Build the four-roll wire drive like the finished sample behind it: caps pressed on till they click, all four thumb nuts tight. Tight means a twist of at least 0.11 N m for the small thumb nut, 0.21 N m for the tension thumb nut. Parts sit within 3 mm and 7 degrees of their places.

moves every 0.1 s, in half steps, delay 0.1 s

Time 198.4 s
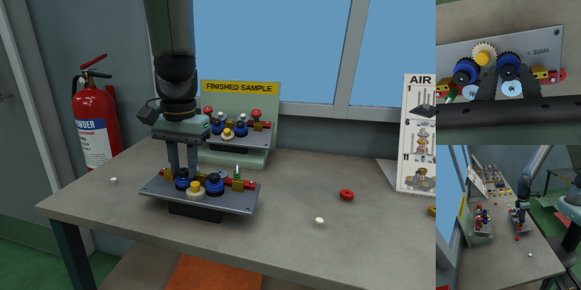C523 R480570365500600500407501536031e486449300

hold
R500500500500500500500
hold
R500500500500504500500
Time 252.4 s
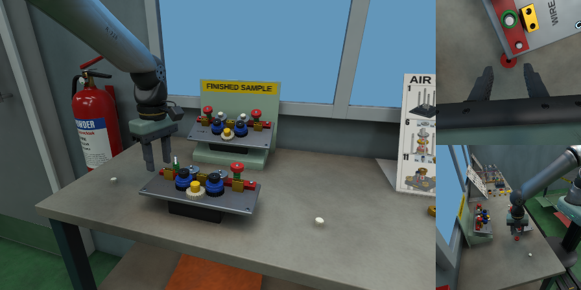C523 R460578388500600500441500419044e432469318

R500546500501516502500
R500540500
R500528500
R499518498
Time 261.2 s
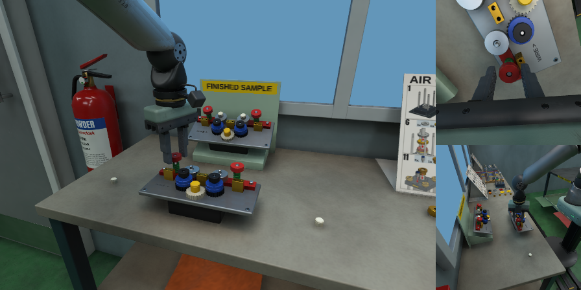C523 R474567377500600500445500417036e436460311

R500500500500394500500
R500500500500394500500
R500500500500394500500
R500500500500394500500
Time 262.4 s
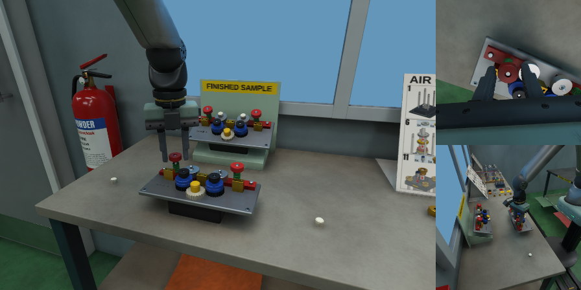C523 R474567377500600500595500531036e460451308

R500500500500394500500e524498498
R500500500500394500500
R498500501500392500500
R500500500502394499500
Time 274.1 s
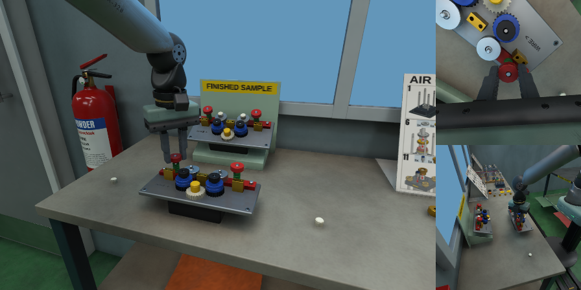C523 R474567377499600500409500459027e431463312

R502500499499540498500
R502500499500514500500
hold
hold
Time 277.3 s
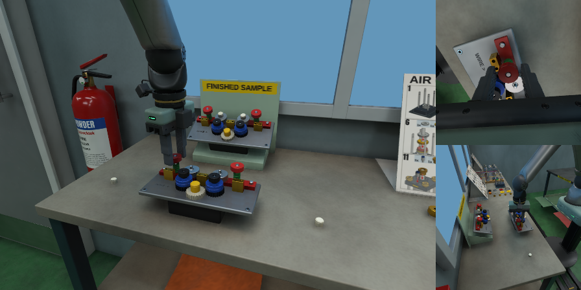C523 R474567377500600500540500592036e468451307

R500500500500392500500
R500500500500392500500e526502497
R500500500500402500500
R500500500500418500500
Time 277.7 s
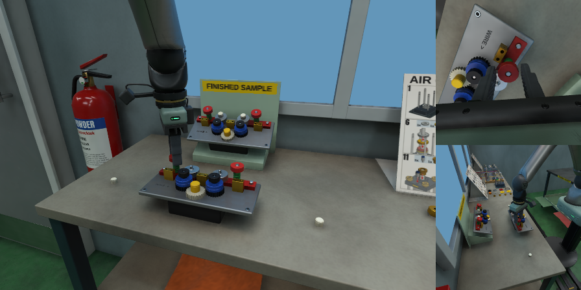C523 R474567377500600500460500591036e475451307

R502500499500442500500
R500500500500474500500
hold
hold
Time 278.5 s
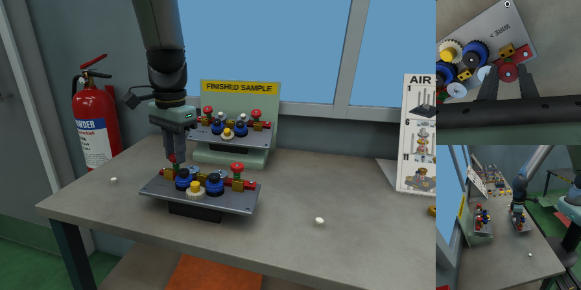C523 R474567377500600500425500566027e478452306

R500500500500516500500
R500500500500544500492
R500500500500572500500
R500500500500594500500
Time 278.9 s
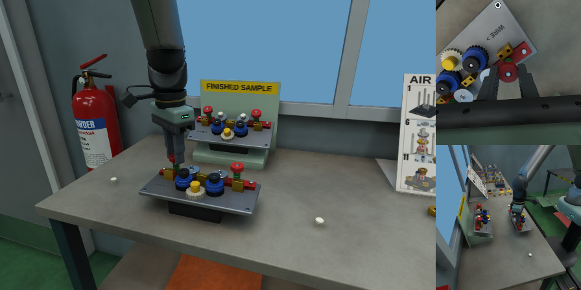C523 R474567377500600500442500581027e477452307

R500500500500604500500
R500500500500606500500
R500500500500606500500
R500500500500606500500e464498503
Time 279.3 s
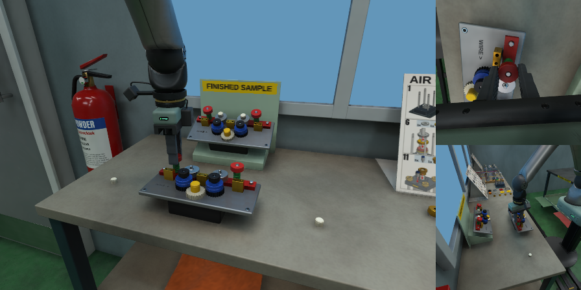C523 R474567377500600500517500599027e471451307

R500500500500606500500
R500500500500606500500
R500500500500608500500
R500500500500608500500
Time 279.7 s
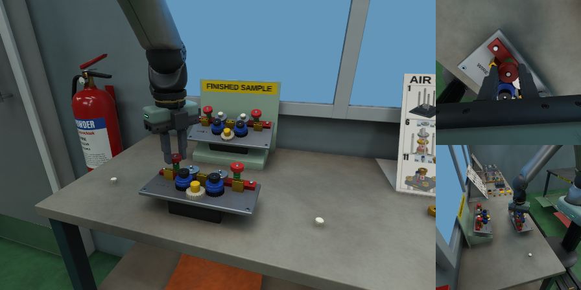C523 R474567377500600500584500554027e463451308

R501500502500606500500
R501500502500606500500e462508504
R501500502500606500500
R501500502500606500500
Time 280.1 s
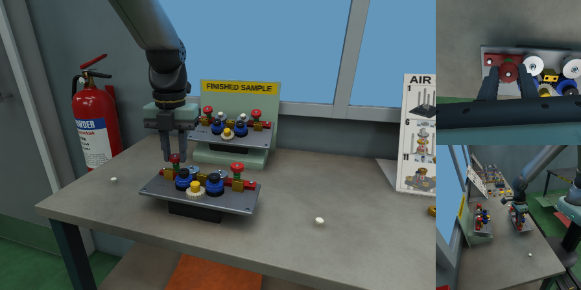C523 R474567377500600500597500475027e456452308

R502500501500606500500
R502500501500606500500
R502500501500608500500
R502500499500608500500e460514506
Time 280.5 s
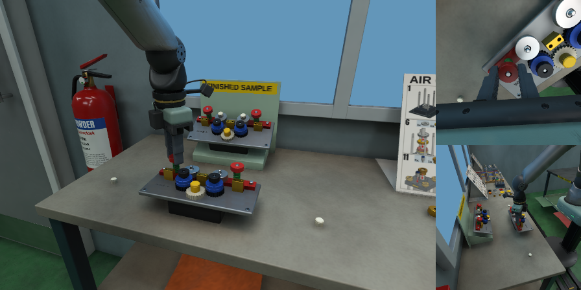C523 R474567377500600500548500412027e448454309

R502500499500606500500
R502500499500606500500
R502502499500606500500
R502502499500606500500
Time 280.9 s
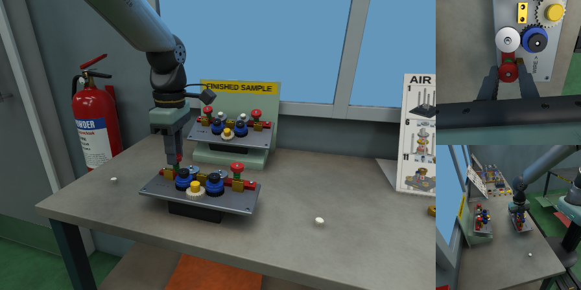C523 R474567377500600500468500405027e440457310

R502502499500606500500e458526507
R502500499500608500500
R502500499500600500500
R502500499500584500500
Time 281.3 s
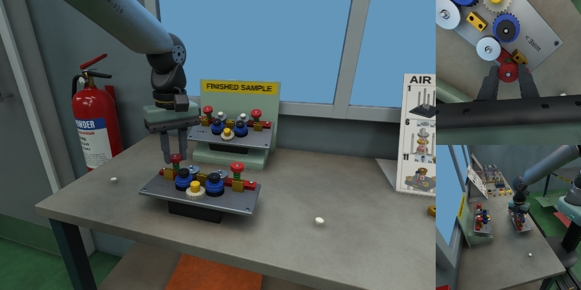C523 R474567377500600501409500459027e432462311

R502500499500556500500
R502500499500524500500
hold
hold
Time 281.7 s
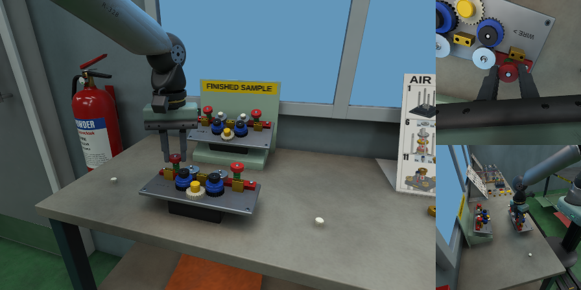C523 R474567377500600501400500492027e428465312

R502500499500500500514
R502500499498500501509
hold
R498502499
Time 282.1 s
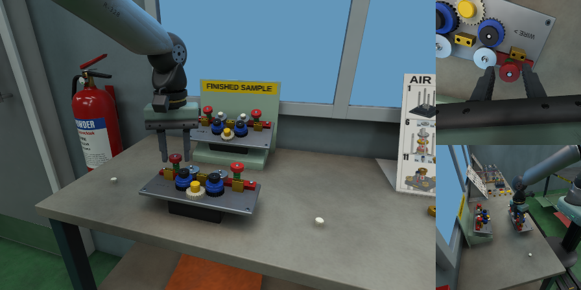C523 R474567377500600500400500493036e428466312

R498502499500494500500
R500500500502468499500
R500500500500440500500
R500500500500416500500
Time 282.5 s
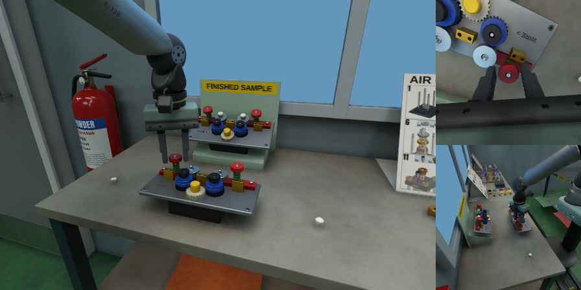C523 R474567377500600500403500476036e429465312

R500500500500400500500e528480495
R500498500500394500500
R500500500500394500500
R500500500502394499500
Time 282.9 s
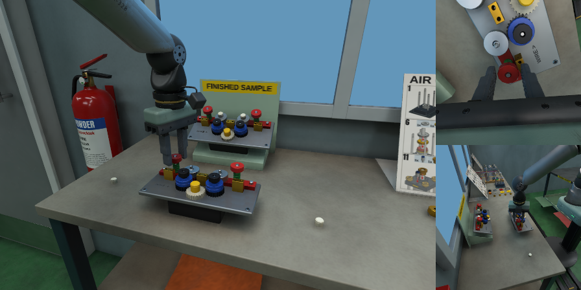C523 R474568377500600500447500415036e435460311

R500500500500394500500
R500500500500394500500
R501500502500394500500
R500498500500394500500
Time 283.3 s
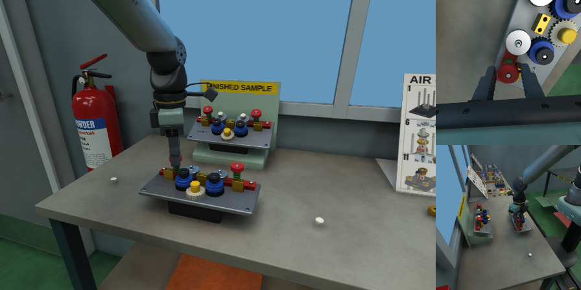C523 R474568377500600500526500403036e444456310

R500498500500394500500
R500500500500394500500e528492495
R500500500500394500500
R500500500500392500500
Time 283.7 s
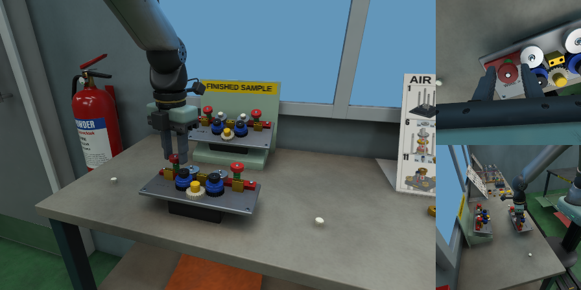C523 R474567377500600500588500453036e452453309

R502500499500394500500
R500500500500394500500
R498500501500394500500
R500500500500394500500
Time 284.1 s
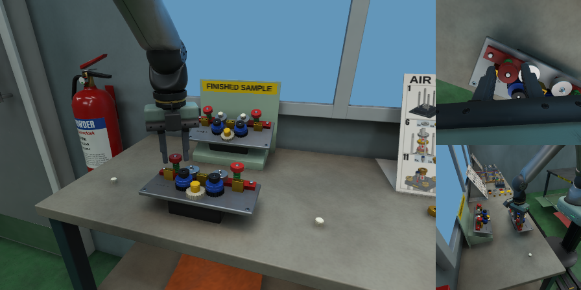C523 R474567377500600500594500533036e460452308

R500500500502394499500
R500500500502394499500
R499500498500394500500e524498498
R500500500500394500500
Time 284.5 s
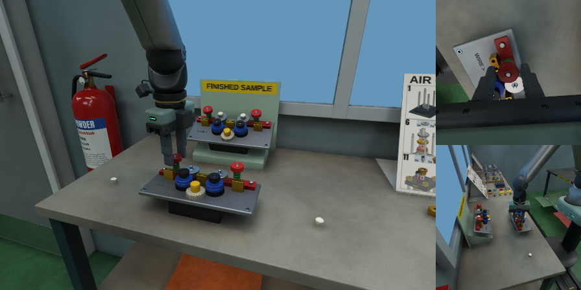C523 R474567377500600501540500592036e467451307

R500500500499394498500
R502500499499394498500
R500500500500396500500
R500500500500408500500
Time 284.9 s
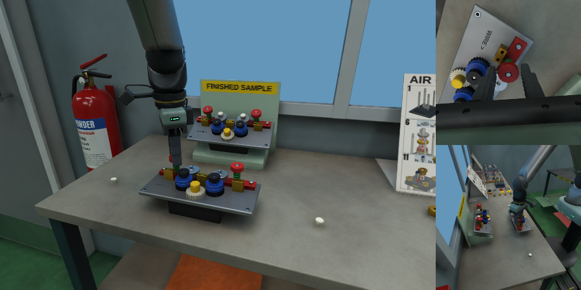C523 R474567377500600500460500592036e473451307

R500500500500426500500
R500500500500458500500
hold
hold
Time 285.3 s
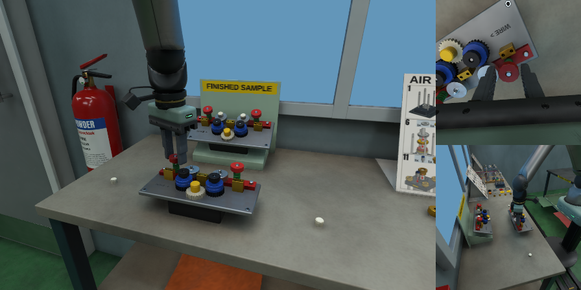C523 R474567377500600500424500565036e479452306

R500502500500502500483
hold
R500500500
hold
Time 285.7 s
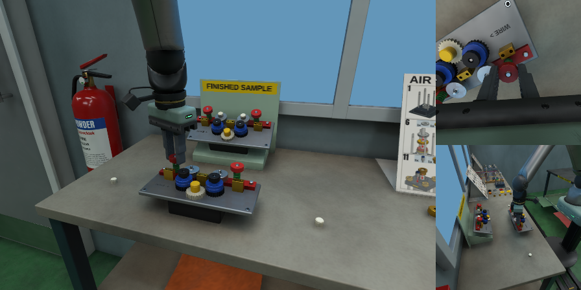C523 R474568377500600500424500565027e479452307

R500500500500504500500
R500500500500530500492
R500500500501560502500
R500500500501584502500
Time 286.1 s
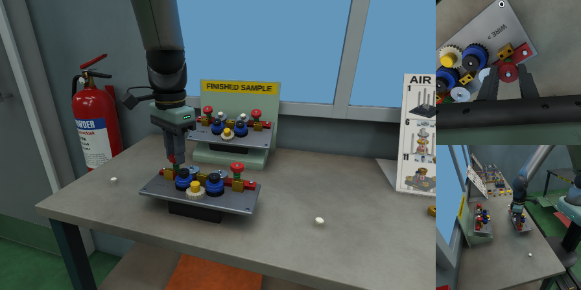C523 R474568377500600500436500577027e478452307

R500500500500600500500
R500500500500604500500e461498502
R500500500500606500500
R500500500500606500500
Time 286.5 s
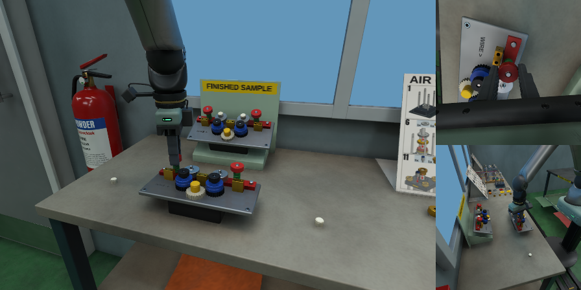C523 R474568377500600500506500600027e471451307

R500500500500606500500
R500500500500606500500
R500500500500608500500
R500500500500608500500
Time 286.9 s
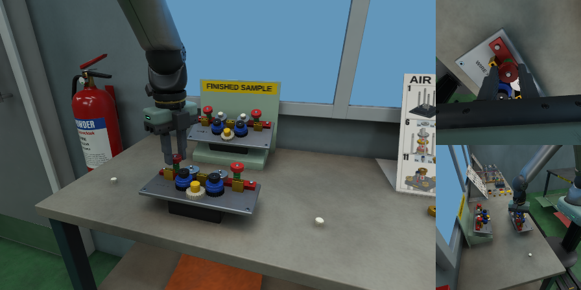C523 R474568377500600500577500563027e464451308

R501500502501606502500
R501500502501606502500e462504506
R501500502500606500500
R501500502500606500500
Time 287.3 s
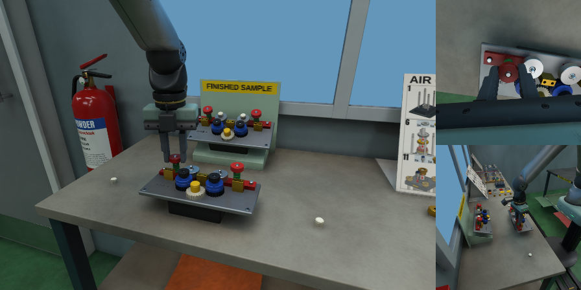C523 R474568377500600500599500486027e457452308

R501500502500606500500
R502500501500606500500
R502500501500606500500
R502500501500608500500
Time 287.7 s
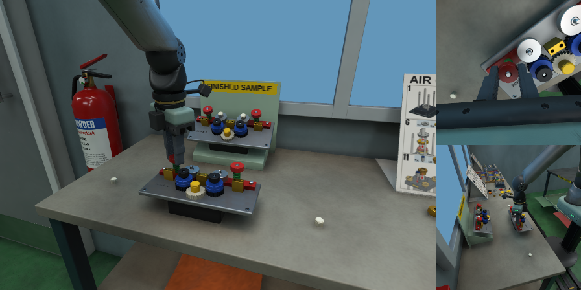C523 R474568377500600500557500418027e449454309

R502500499500608500500
R502500499500606500500e460518504
R502500499500606500500
R502500499500608500500
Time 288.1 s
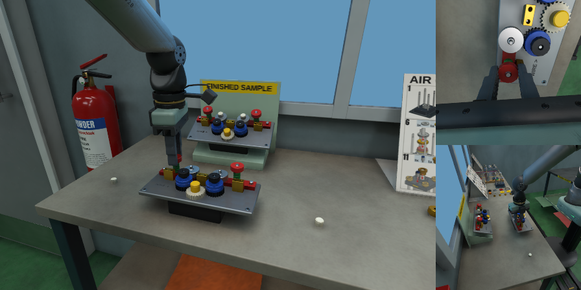C523 R474568377500600500479500402027e441457310

R502500499500606500500
R502500499500606500500
R502500499500604500500e459528509
R502500499500592500500
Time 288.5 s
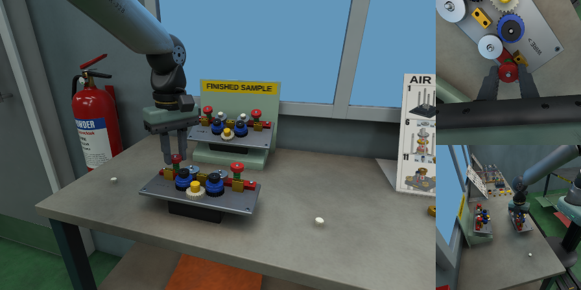C523 R474568377500600501414500449027e433462311

R502500499500574500500
R502500499500542500500
hold
hold
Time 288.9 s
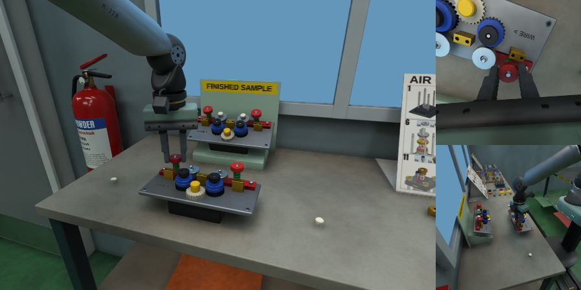C523 R474568377500600501400500491027e427466312

R502500499498524501500
R502500499498542501500
R500500500500530500500
hold
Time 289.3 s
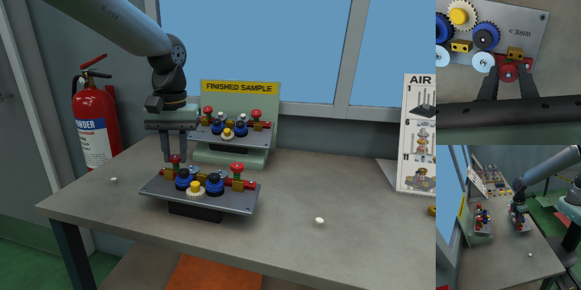C523 R474568377500600500400499508027e426467313

hold
R502500499500504500515
R502500499500504500509
hold
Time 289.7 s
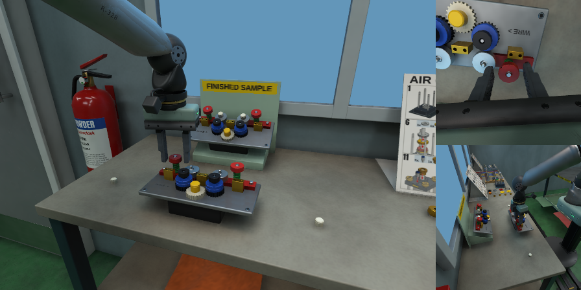C523 R474568377500600501401500511042e426467313

hold
R498498501
R498486501
R498474501
R494462500500496500500
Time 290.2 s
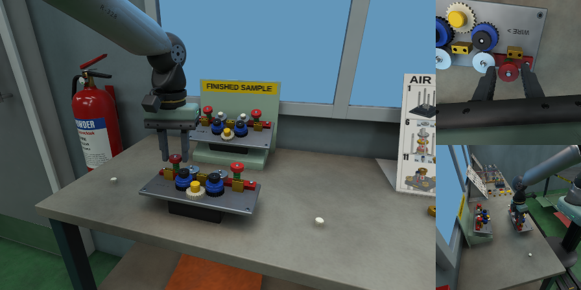C523 R474566377500600500401500511036e426467312

R485458504500490500500
R467478509500482500500
R450504513500472500494
R436524517499464498500
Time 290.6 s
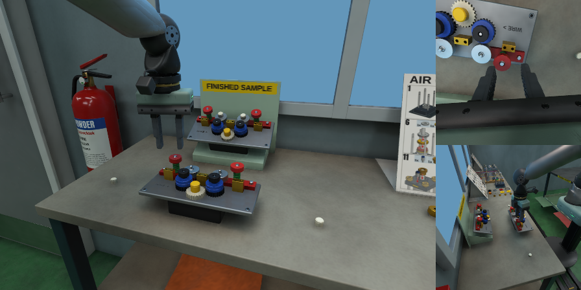C523 R470559378500600501400499504036e425463309

R428532519499462498500
R427536521500460500500e474522505
R427536521501460502500
R424536520500460500500
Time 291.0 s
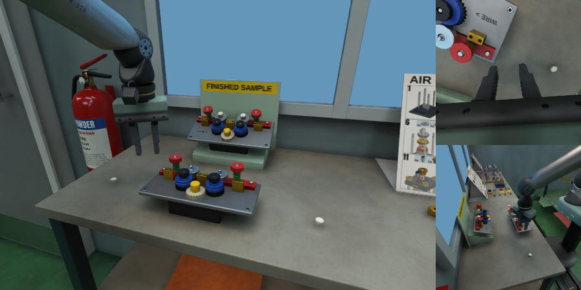C523 R455566382500600500403500475030e420467309

R428534519500460500500
R433532519500462500500
R439528518500466500500
R448524514501472502500
